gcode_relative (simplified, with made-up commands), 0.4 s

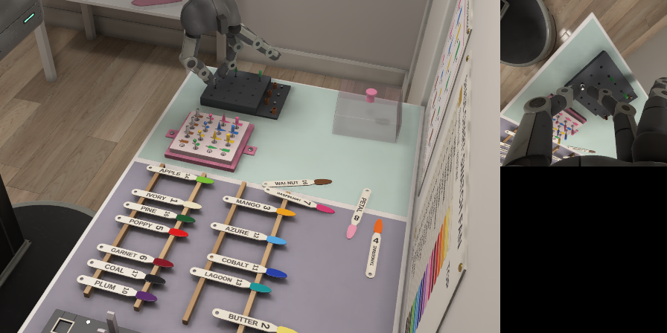R 478 226 63, 5 5 -100, 72 69 7, 11, tips 0 -18 176, 30 122 159, 0 16 178, -30 124 157. Base. Camera 799 -741 739, -18 71 -68, 96 26 3

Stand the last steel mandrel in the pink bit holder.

G91 G1 X0.4 Y0.8 Z-8.5 A0.0 B0.0 C0.0 S10.8
